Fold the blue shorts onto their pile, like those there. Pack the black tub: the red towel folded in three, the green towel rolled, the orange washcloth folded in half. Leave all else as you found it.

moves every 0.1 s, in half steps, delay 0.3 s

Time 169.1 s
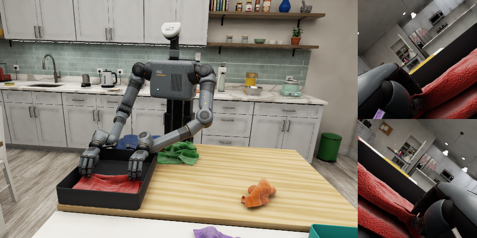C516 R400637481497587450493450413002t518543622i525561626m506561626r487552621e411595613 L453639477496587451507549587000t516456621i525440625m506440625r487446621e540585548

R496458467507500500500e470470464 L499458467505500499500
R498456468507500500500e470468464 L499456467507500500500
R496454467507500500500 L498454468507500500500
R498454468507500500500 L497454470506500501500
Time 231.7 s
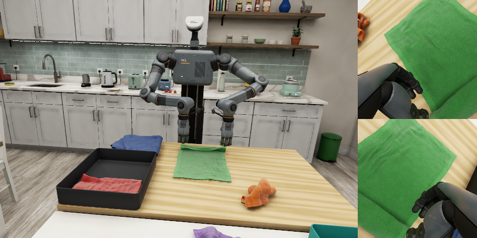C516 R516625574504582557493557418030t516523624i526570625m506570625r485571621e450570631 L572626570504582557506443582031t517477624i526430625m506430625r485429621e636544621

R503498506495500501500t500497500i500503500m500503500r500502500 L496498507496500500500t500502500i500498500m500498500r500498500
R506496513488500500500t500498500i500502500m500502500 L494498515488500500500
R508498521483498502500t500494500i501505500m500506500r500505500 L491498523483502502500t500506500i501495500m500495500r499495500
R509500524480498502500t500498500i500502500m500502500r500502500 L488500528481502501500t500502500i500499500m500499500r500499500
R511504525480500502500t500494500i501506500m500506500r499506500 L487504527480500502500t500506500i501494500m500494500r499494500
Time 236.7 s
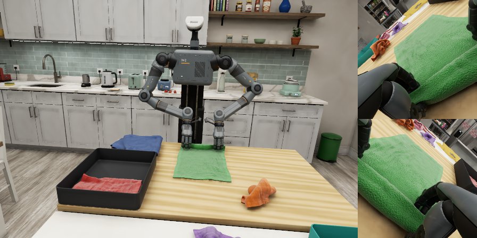C516 R522646597500600500493500400046t517515623i526578624m506578624r485578621e443578658 L567648594500600500508500600018t518469622i525436623m506432624r486435621e640557654

Lt500501501
Rt500502500r500496500 Lt500502500i500499500m500499500r500500499
Rt500506500i500497500m500499500r500495500 Lt500505500i501495500m500495500r499494500
Rt500502500i500499500m500500501r500497500 Lt500509500i501490500m500491500r499487500
Rt500506499i500497500m500498500r500497500 Lt500509500i501489500m500491500r499487500
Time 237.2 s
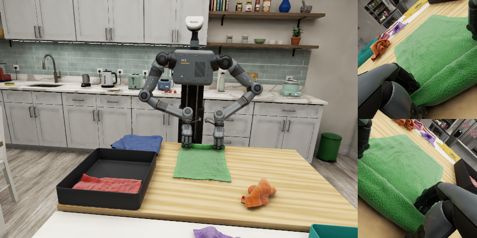C516 R522646597500600500493500400046t517515623i526578624m506578624r485578621e443578658 L567648594500600500508500600021t517472623i525436625m506434624r486439621e640557654

Rt500498500i500500501r500502500 Li501493500r499491500
Rt500498500i500501500
Ri500501500
hold
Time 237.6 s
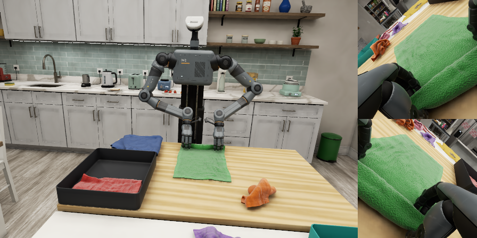C516 R522646597500600500493500400040t517520623i526575624m506577625r485574621e443578658 L567648594500600500508500600039t517481623i526426624m506425624r485426621e640557654

Rt500501500r500496500 Lt500499500r500504500
Rt500505500i500497500m500499500r500495500 Lt500494500i500502500m500501500r500505500
Rt500502500i500498500m500498500r500498500 L500500500500498500500t500498500i500501500m500502500r500502500
R501500503t500504500i500495500m500496500r500498500 Lt500496500i500504500m500504500r500502500
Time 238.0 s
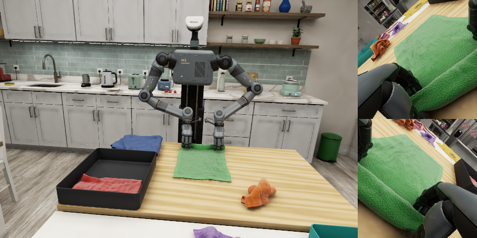C516 R522646597500600500493500400043t517518623i526576625m506576624r485576621e443578658 L567648594500600500508500600042t517482623i526424624m506423624r485424621e640557654

Rm500496500 Li500504500m500504500
Rt500499500i500499500m500501500r500497500 Li500504500m500504500r500502500
Rt500505499i500497499m500499500r500496500 Lt500497500i500501500m500501500r500503500
Rt501510498i500495499m500498500r500496500 Lt500500501i500501500m500501500r500501500
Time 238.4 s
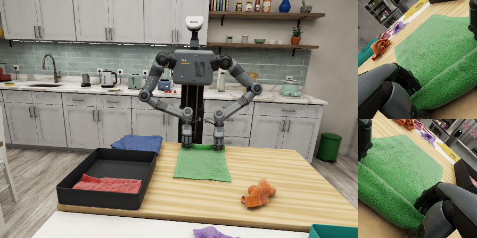C516 R522646597500600500493500400036t517521623i526573625m506573624r485572621e443578658 L567648594500600500507500600036t517478623i526427624m506426624r485428621e640557654

Rt501513498i499493499m500496500 Lt500498500i500501500r500504500
Rt501510498m500496499r500498500 Lt500493499i500505500m500503500r500504500
Rt500507498i500496499m500496499r500498500 Lt500497500i500503500m500504500r500501500
Rt500505499i500496499m500496499r500497500 Lt500497500i500501500m500501500r500502500
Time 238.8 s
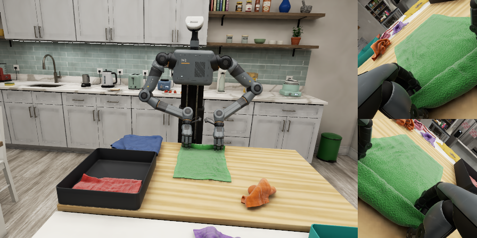C516 R522646597500600500493500400026t517528622i525568624m506572624r486568621e443578658 L567648594500600500507500600031t517477624i526429624m506429624r485431621e640557654

Lt500501500i500501500m500501500r500502500
Ri500497500m500498500r500497500 Lt500501500i500499500m500499500r500503500
Rt500502500m500498500 Lt500496499i500502500m500501500r500503500
Rt500503500i500497500m500498500r500498500 Lt501491498i500505499m500503500
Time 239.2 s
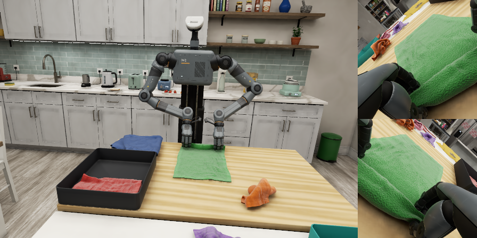C516 R522646597500600500493500400012t518537620i525563623m506567623r486565621e443578658 L567648594500600500507500600024t517472623i525432624m506431624r486434621e640557654

Rm500498500r500498500 Lt501488497i499506498m500504499
Rt500503499i500496499m500498500r500498500 Lt501491498i500505499r500501500
Rt500504499m500497500r500497500 Lt500494499i500504500m500503500r500501500
Ri500496499 Li500503500m500502500r500502500
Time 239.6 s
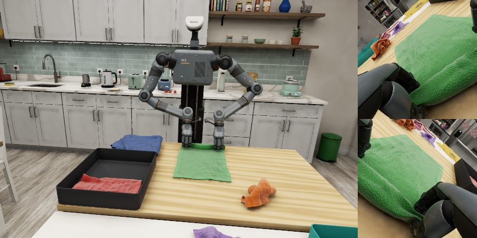C516 R522646597500600500493500400008t518538621i525561623m506565623r486562621e443578658 L567648594500600500507500600016t517467622i525436624m506433624r486437621e640557654

Lt500497499i500504499m500502500r500502500
Rt500504499i500496499m500498500 Lt500496499i500504499m500503499r500503500
Rr500499500
Ri500495499 Li500504499
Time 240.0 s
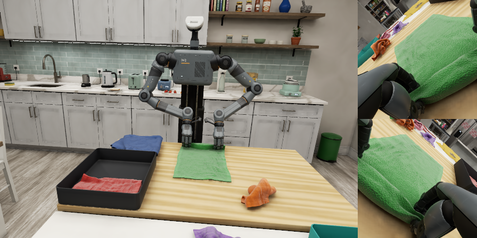C516 R522646597500600500493500400006t518539621i525560623m506562624r486559621e443578658 L567648594500600500507500600007t518461621i525439623m506437624r486439621e640557654

Rt500505499r500499500 Lt500496499r500501500
Rm500498499r500499500 Lm500502500
Ri500495499r500499500 Lr500501500
Rr500498500 Lt501495499i500505499
Rt500504499m500498500 Lr500501500
R501498498505500499500t500503499i500496499 L498498499503500499500m500502500r500501500
R500496496510500499500t500502500 L499498497510500499500
R500496493517500498500t500501500i500497499m500499500 L500496496517500498500t500496499r500501500
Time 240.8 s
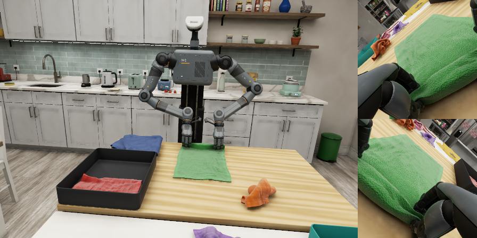C516 R522646597500600500493500400005t517539622i525560624m506561624r487557621e443578658 L567648594500600500507500600005t517460621i525439624m506439624r486442621e640557654

R500496493524500498500t500500501i500498500 L501496491522500499500t500498500i500504499r500501500
R501494491527500497500t500499500r500499500 L499494490526500499500t500499500m500501500
R499492490527500497500e503494471 L499494490527500497500t501500500i500503500r500501500
R499494490527500497500r500498500 L501494491527500497500t500501500i500502500r500501500
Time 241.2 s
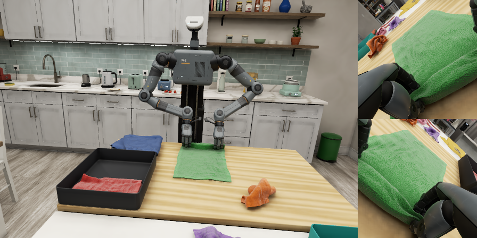C516 R522646597501599512493512401007t517537623i525560624m506561624r487556621e443577656 L567647593501599511507489599005t517461622i525440624m506440624r487443621e640556650

R499496490526500499500i500499500 L501494491527500497500i500501500e495486453
R500496488526500499500t500500501 L500494488527500497500t500501500r500501500
R500494488526500499500 L500496488527500497500m500499501
R500494488527500497500 L500496488529500498500t500501501
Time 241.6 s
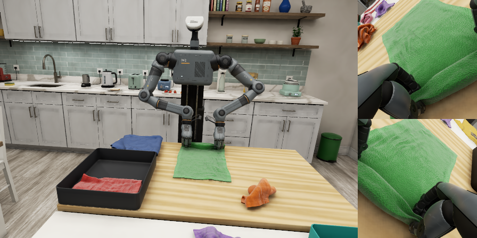C516 R522644596503595531493531405008t517535623i525559625m506560624r487555621e445576650 L567646592502595530507470595007t517464622i525440624m506440624r487444621e640554641

R498496487527500497500 L500496488529500498500
R498498487529500498500 L498496487527500497500i500499500
R501496487527500497500r500499500 L498496487527500497500i500501500m500501499r500501500
R498496487526500499500 L501496487527500497500
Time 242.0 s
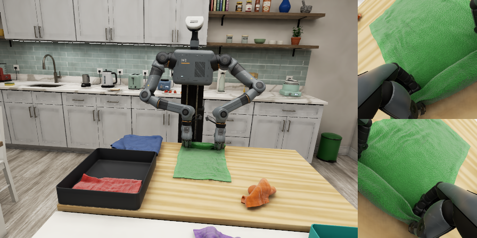C516 R522643594504587550494550414009t517534624i525559625m506560624r487554621e448576645 L567645590503587549507451587009t517465623i525441624m506439625r487445621e637553633

R499496486526500499500 L499496486527500497500i500501500
R497498485526500499500 L499496486527500497500
R499498486527500497500 L497498485527498497500
R498498483527500497500 L500498484527498497500
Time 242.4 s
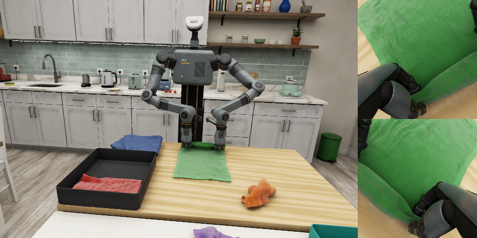C516 R522642592505575566495566425009t517534624i525559625m506560624r487553621e452575638 L567644588505575566506434575009t517465624i525441625m506440624r487445621e632553625

R498498483526500499500 L500498484527500497500
R500498484526498499500 L498496483524500498500
R499498486522500499500 L497496485522500499500
R499498490517500498500e522484471 L500498488519500499500
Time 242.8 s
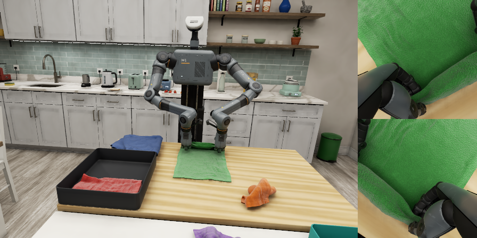C516 R521641589506560580496580440009t517534624i525559625m506560624r487553621e459572631 L566643586506560580504420560009t517466624i525441625m506440624r487445621e625554618

R498498492513500498500e513482473 L500498493514500499500
R499498495507500500500 L498498496507500500500
L498500499503500499500
hold
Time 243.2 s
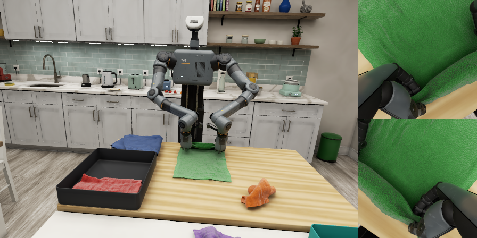C516 R521641586506548588497588452009t517534624i525559625m506560624r487553621e464569625 L566642583506548587504412548009t517466624i525441625m506440624r487445621e619555613

R500500500500500500500 L502500501
hold
R500500500
hold
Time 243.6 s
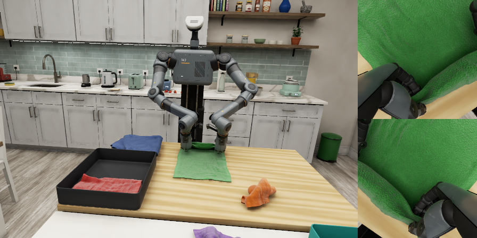C516 R521641586506547588497588453009t517534624i525559625m506560624r487553621e465568624 L566642583506547588504412547009t517466624i525441625m506440624r487445621e618555613

R499500497r500501500 L499500497
R498498492t500499500i500501500r500504500 L501498491t500501500i500499500m500499500r500497500
R499496486t500497500i500503500m500502501r499508500 L500496484t500504500i500496500m500497500r499492500
R498496483499500502500t500493500i501507500m500506501r499507499 L499494481498500499500t500507500i501493500m500494500r499489500
R498494483496500502500t500497499i500503500m500503500r499507500 L498494483496500500500t500504500i500496500m500497501r499493500
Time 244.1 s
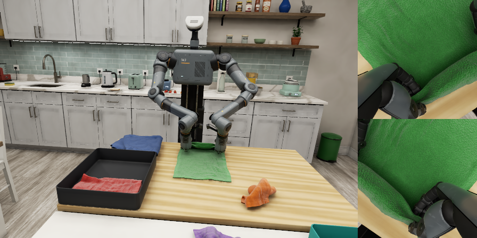C516 R521641586506547588497588453009t517534624i525559625m506560624r487554621e465568624 L566642583506547588503412547009t517466624i525441625m506440624r487445621e618555612

R497492485492500502500t500493500i501507500m500507500r499509500 L499492486493500500500t500507500i501493500m500493501r499492500
R498492487488500500500t500498500i500502500m500502500r500505500 L500492488490500501500t500503500i500497500m500497500r500496500
R499490486488500500500t500493500i501507500m500507500r499508500 L500488484487500502500t500507500i501494500m500494500r499494500
R499486478488500500500t500497500i500502500m500502500r500503500 L499486478487500502500t500503500i500498500m500498500r500498500
